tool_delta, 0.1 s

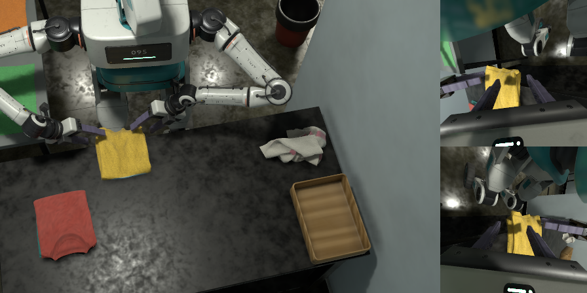R -313 1852 897, 60 76 25, 76 -64 10, 74. L -140 1852 939, -61 79 -9, 76 61 22, 75. Base. Camera 1882, 7 90 43, 100 -7 0

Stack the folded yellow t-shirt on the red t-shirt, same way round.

R500499506497499500500 L500502506504499500500 B500500500
